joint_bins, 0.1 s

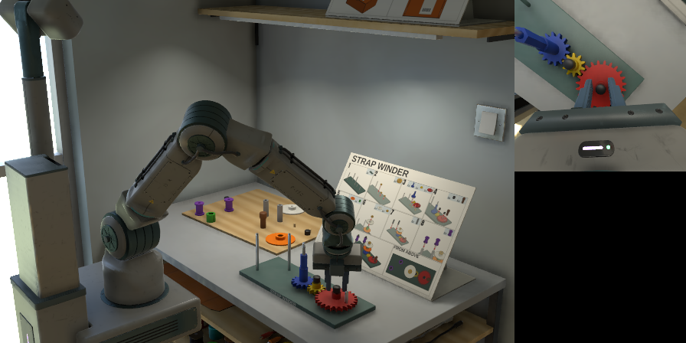R joints 83 38 43 107 -7 44 -86, 429 -324 63, 25 24 -94, 70 -72 0, 27. Torso joints 486. Base. Camera -578 -1307 793, 59 75 -30, 79 -62 -1

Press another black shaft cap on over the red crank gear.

128 128 128 128 128 128 128 73 128 128 128 128
